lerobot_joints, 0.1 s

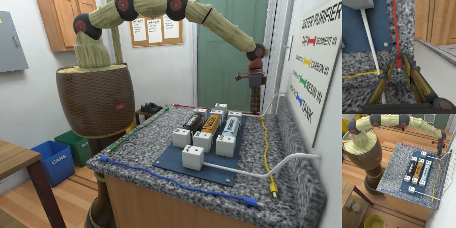R joints -34 71 13 42 -3 49 23, 726 453 34, 9 2 -100, -21 98 0, 28. Torso joints 450. Base. Camera 955 -460 357, -62 70 -36, 76 64 -6
{"j1.pos": -33.7, "j2.pos": 70.9, "j3.pos": 12.5, "j4.pos": 42.4, "j5.pos": -2.5, "j6.pos": 49.0, "j7.pos": 23.2, "grip.pos": 21, "t1.pos": 450.3, "forward.pos": 0.0, "left.pos": 0.0, "turn_left.pos": 0.0}

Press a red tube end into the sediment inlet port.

{"j1.pos": -33.6, "j2.pos": 71.9, "j3.pos": 12.6, "j4.pos": 41.8, "j5.pos": -2.0, "j6.pos": 48.3, "j7.pos": 22.8, "grip.pos": 21, "t1.pos": 450.3, "forward.pos": 0.0, "left.pos": -0.1, "turn_left.pos": 0.0}
